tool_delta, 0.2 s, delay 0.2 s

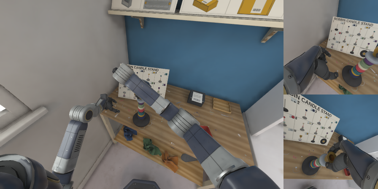R -4 438 443, 0 100 0, 67 0 74, 30, tips 14 23 125, 24 68 126, 6 68 125, -10 43 56, -22 42 51. L -158 509 412, 59 77 25, 39 0 -92, 43, tips 16 -7 125, 15 -87 126, 6 -44 74, -10 -40 66, -21 -38 59. Base. Camera 705, 0 70 71, 100 0 0

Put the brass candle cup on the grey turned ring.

R501500501500500453511t500495500i500507500m500507500r500499502l500499502 L500500500500500500501t500500500i500499500m500500500r500500500l500500500 B500500500
